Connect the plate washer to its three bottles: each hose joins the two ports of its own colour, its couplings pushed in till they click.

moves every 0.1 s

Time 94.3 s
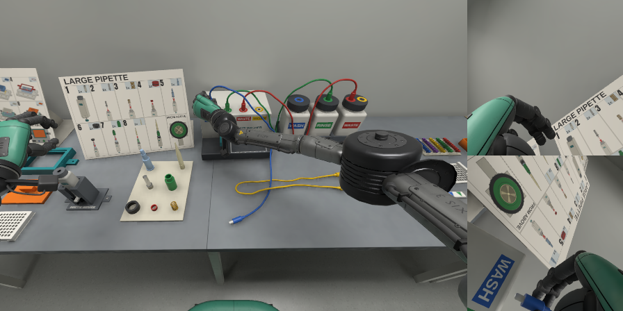C546 R479593402512509599401493513008t515533625i524557626m507555625r490543556l478542551e556558298 L387578340484557580512582444023t515472624i524435625m507434625r490459566l478460559e373516229 E500543

hold
hold
hold
hold
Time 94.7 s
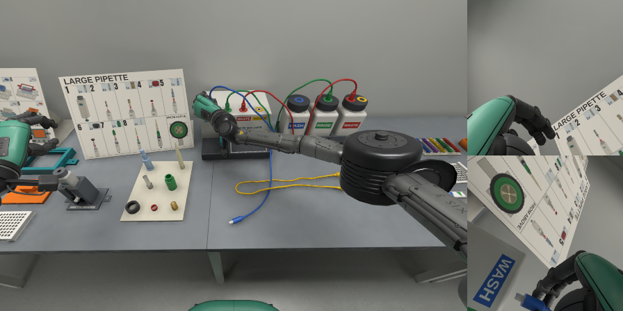C546 R479593401512509599401493513008t515533625i524557626m507555625r490543556l478542551e556558298 L387578340484557580512582444023t515472624i524435625m507434625r490459566l478460559e373516229 E500543

hold
hold
hold
R500504500500500501500
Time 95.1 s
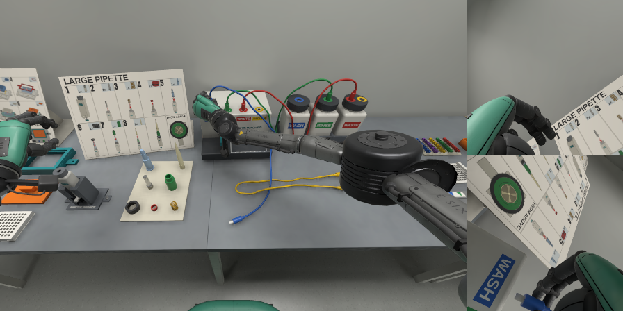C546 R479593402512509599401493513008t515533625i524557626m507555625r490543556l478542551e556558298 L387578340484557580512582444023t515472624i524435625m507434625r490459566l478460559e373516229 E500543

R500508499499500502500
R500511499
R500510499
R500509500
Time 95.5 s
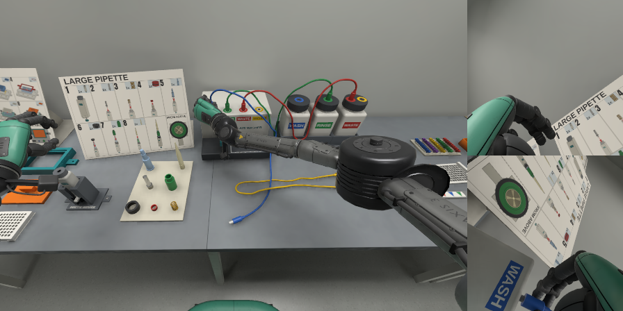C546 R479596401512510599401491513008t515533625i524557626m507555625r490543556l478542551e554560297 L387578340484557580512582444023t515472624i524435625m507434625r490459566l478460559e373516229 E500543

R502510500t502522492i497487495m499490495
R502510500t503525491i497486495m499488495
Rt504527490i497485494m499487494
hold
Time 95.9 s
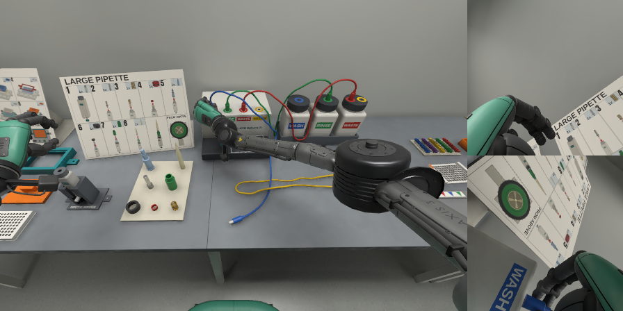C546 R479598402512509599401491513007t514534625i525556626m506555626r490543556l478542551e554561297 L387578341484557580512582444023t515472624i524435625m507434625r490459566l478460559e373516230 E500543

hold
hold
hold
R504511501t505533485i495482492m498484491
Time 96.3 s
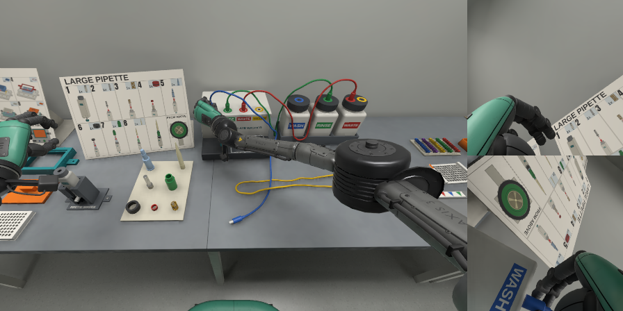C546 R479598402512509599401491513007t514534625i525556626m507555626r490543556l478542551e553561297 L387578341484557580512582444023t515472624i524435625m507434625r490459566l478460559e373516230 E500543

R506516501t508548471i493474486m498476485r500500501l501499501e498501499
R508520502498500499500t510555460i491469482m496472481e497503498
R509522502t511555460i491468482m495471481r499500500
R508521502m498471480
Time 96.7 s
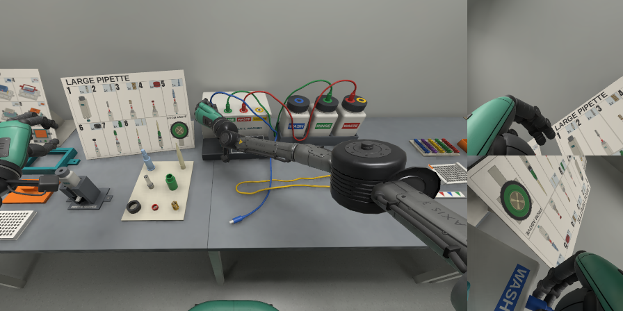C546 R480599403511507599401491512006t512535624i524557626m506556626r490543557l479541551e553562297 L387579341484557581512582444023t515472624i524435625m507434625r490459566l478460559e374516231 E500543

Rt512554460i492467481m498470480l500501499
hold
hold
hold
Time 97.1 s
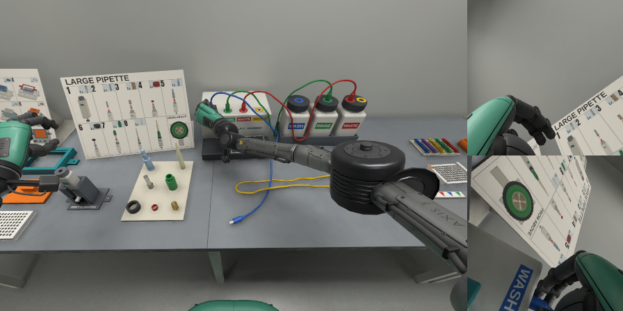C546 R480600402511508599401490512006t512536624i524558627m506557626r489543556l478542551e552562297 L387579341484557581512582444023t515472624i524435625m507434625r490459566l478460559e374516231 E500543

R504512501t511550466i493468483m499472481l500499501
R502507501t507531485i496483492m500485491r500498504l501498502
R501503501t503503499i499501498m501502498r501496506l501499505
R500501500t502493501i500508499m500509499r500499505l501498505
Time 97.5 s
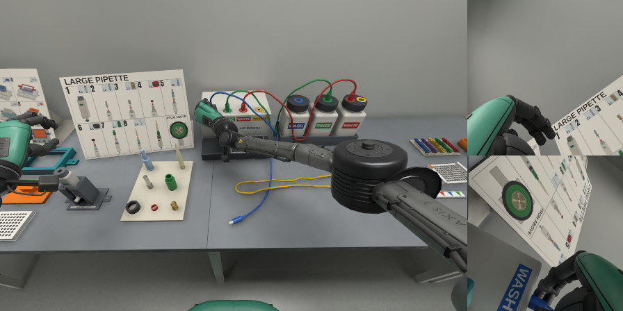C546 R479599402512509599401491512008t514536624i523559626m508558626r490541560l478540553e553561297 L387579341484557580512582444023t515472624i524435625m507434625r490459566l478460559e373516230 E500543

R499501499t501491501i501507499m499509500r500500503l500499503
Rt501491500i501506499m499507500r500500502l500500502
Rt500497500i500502500m500502500r500499503l500500502
Ri500499500m500499500r500500502
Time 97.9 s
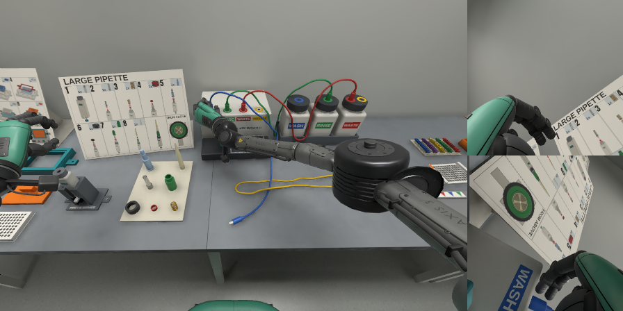C546 R479599401512510599401492513025t515527624i524567625m506567625r490540564l478540557e553561296 L387579341484557580512582444023t515472624i524435625m507434625r490459566l478460559e373516229 E500543

R500499498t500501500r500500502l500500502
R499499488i500499500
R499497476499501501500l501500501
R501493463495503504500e531494501
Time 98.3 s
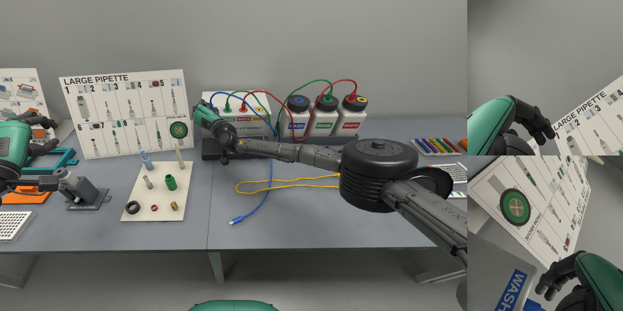C546 R479599396512511599401491513023t515528624i524565625m506566625r490540566l478540559e558561296 L387579341484557580512582444023t515472624i524435625m507434625r490459566l478460559e373516229 E500543

R504489454490505507500e535490501
R509487451485507510500e534489499
R511487453482509511500e530490497
R513489456481510512500e525493496
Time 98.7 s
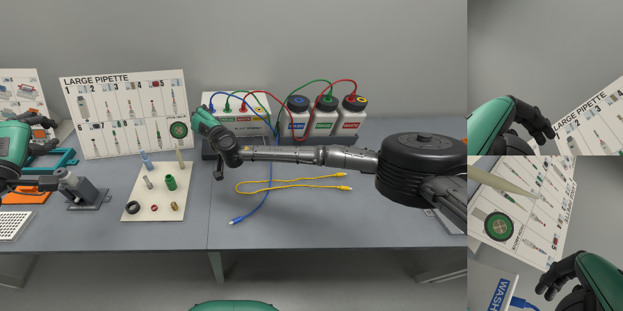C546 R482595377518531593405482525023t515528624i524565625m506566625r490540566l479540559e572557296 L387579341484557580512582444023t515472624i524435625m507434625r490459566l478460559e373516229 E500543

R513493458481511512500e521497495
R514497462481511513500e518500495
R514500464481510513500
R514502465481510513500
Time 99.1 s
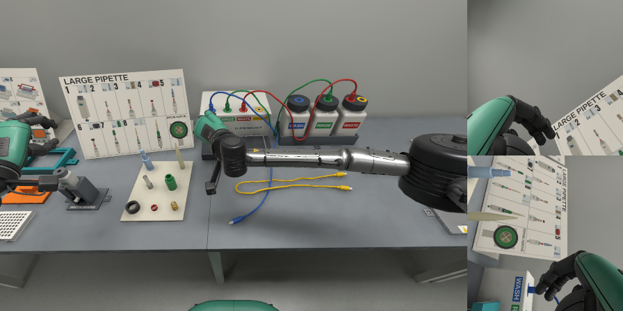C546 R488594360522558578414475544023t515528624i524565625m506566625r490540566l479540559e580557293 L387579340484557580512582444023t515472624i524435625m507434625r490459566l478460559e373516229 E500543

R514502466481511512500
R515503466480511512500
R515503466480511513500e516503491
R515503466481511513500e516503490
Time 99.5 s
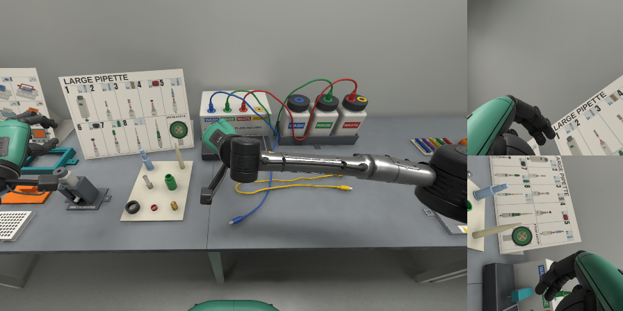C546 R493596344520581555426475562023t515528624i524565625m506566625r490540566l479540559e587559289 L387578340484557580512582444023t515472624i524435625m507434625r490459566l478460559e373516229 E500543

R515503467481511513500e517504488
R515505466481510513500e517504487
R515505467481510513500
R516507467481511512500
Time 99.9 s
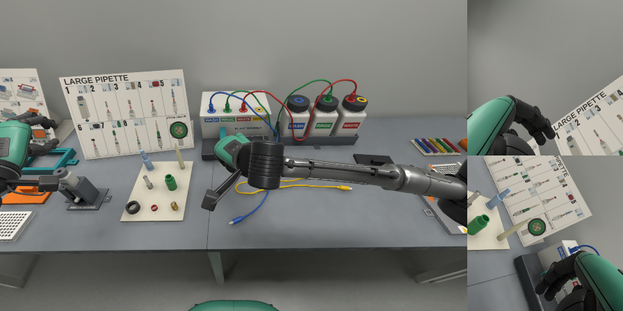C546 R498598331511594533438481576023t515528624i524565625m506566625r490540566l479540559e595561284 L387579341484557580512582444023t515472624i524435625m507434625r490459566l478460559e373516229 E500543

R515512468481510512500
R513528472482509512500
R511543478484508511500
R508552486488507507500
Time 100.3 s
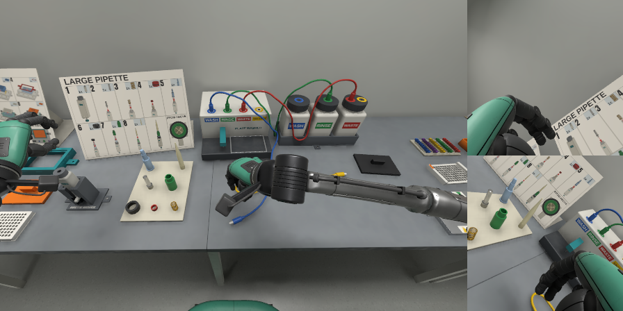C546 R504610316495600504453494588023t515528624i524565625m506566625r490540566l479540559e602566274 L387579341484557580512582444023t515472624i524435625m507434625r490459566l478460559e373516230 E500543

R504551493492504505500e503514486
R501541497495502503500
R501527498498502502500
R500514498499501501500
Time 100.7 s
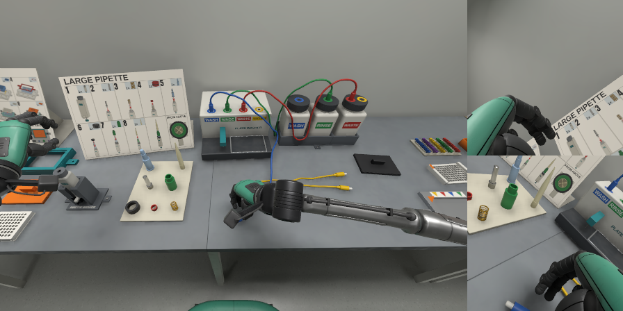C546 R505627313490599496458499591023t515528624i524565625m506566625r490540566l479540559e603571270 L387579340484557580512582444023t515472624i524435625m507434625r490459566l478460559e373516229 E500543

hold
hold
hold
R500509501
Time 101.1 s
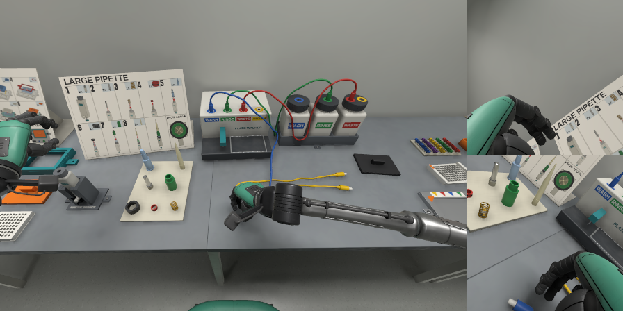C546 R505628313489599496458499591023t515528624i524565625m506566625r490540566l479540559e603571269 L387579341484557580512582444023t515472624i524435625m507434625r490459566l478460559e373516229 E500543

R500518501499500500500
R501521500
R500518500
R500516499
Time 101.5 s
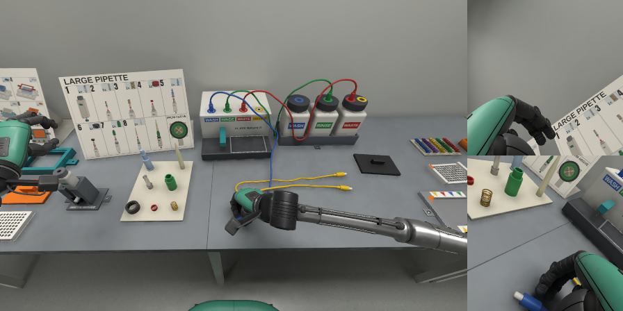C546 R505637313489599495458500591023t515528624i524565625m506566625r490540566l479540559e602574268 L387579341484557580512582444023t515472624i524435625m507434625r490459566l478460559e373516229 E500543

R500512499
R501508500
R501504499500501500500
R501504499
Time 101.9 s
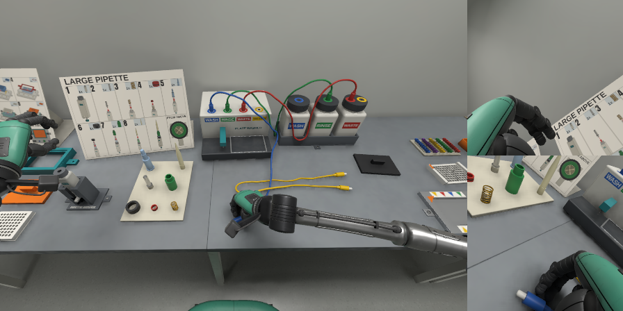C546 R505638313489599496458499591022t515528624i524565625m506565624r490540566l479540559e601575268 L387579341484557580512582444023t515472624i524435625m507434625r490459566l478460559e373516230 E500543

hold
Rt500502500i500497500m500499501
Rt500504500i500495500m500497501
Rt500505500i500495500
Rt500505500i500495500m500496501
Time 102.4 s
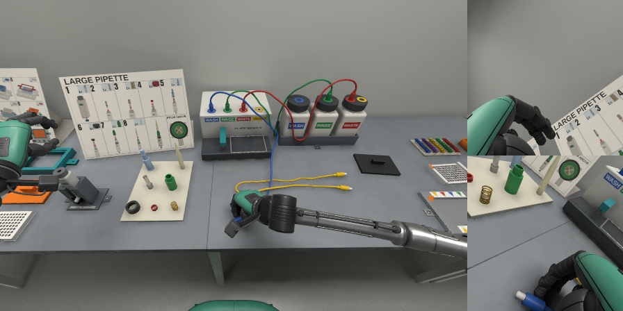C546 R505638314489599496458499591015t515531624i524560625m507563625r490540566l479540559e601575268 L387579341484557580512582444023t515472624i524435625m507434625r490459566l478460559e373516229 E500543

Rt500504500i500495500m500496501
Rt500499500i500494500m500496501
Rt500499500i500500499m500496501
Rm500495500
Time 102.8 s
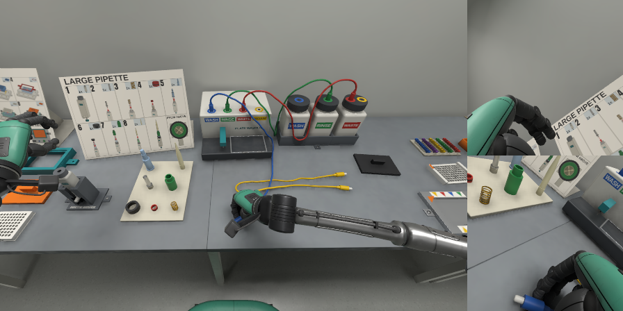C546 R505638314489599496458499591013t514531625i524558625m507559625r490540566l479540559e601575268 L387579341484557580512582444023t515472624i524435625m507434625r490459566l478460559e373516230 E500543

hold
Rm500496500
Rt501506499i499498500m499499500
Rt502515496i499494499m499495498r500501498l500500498
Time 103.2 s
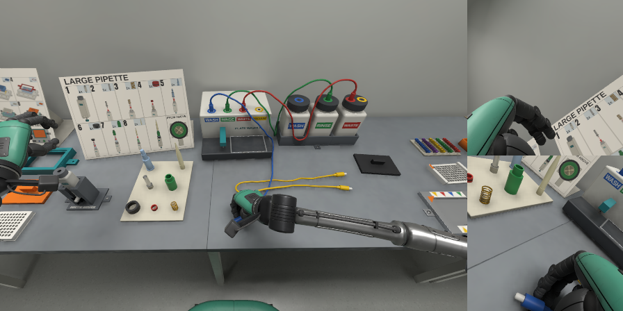C546 R505638314489599496458499591010t515532624i524558625m506557625r490540566l479540559e601575268 L387579341484557580512582444023t515472624i524435625m507434625r490459566l478460559e373516230 E500543

Rt503524492i498490497m499491496r500500497
Rt503525490i498489495m499489495r500500497l500500497
Rr500500497
Ri498489496r500500497l501501498
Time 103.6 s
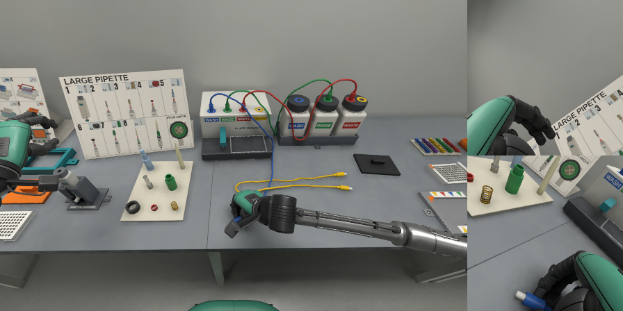C546 R505638313489599496458499591008t515535624i524558625m506556624r490540562l479540556e601575268 L387579341484557580512582444023t515472624i524435625m507434625r490459566l478460559e373516230 E500543

Rt503523491r500500497l501501498
Ri498488496r500500497l500501498
hold
Rr500501497l500500498
R502502499
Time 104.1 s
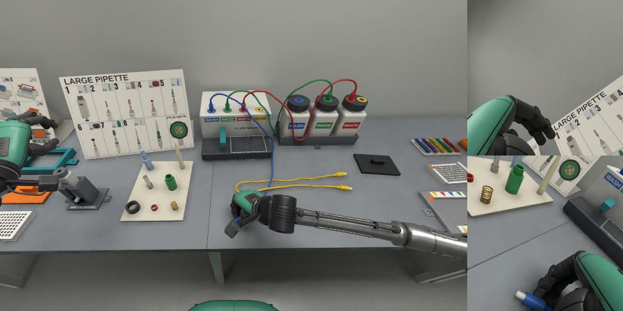C546 R505638313489599496458499591008t515535624i524558625m506556624r490540558l479541553e601575268 L387579341484557580512582444023t515472624i524435625m507434625r490459566l478460559e373516230 E500543

R502492499501499498500l500501498
R502479500503498496500e502490507
R504462507506497494500t502520492i498489496m500490496r500501499l500501499
R510454515509495490500t502518494i498491497m500491497
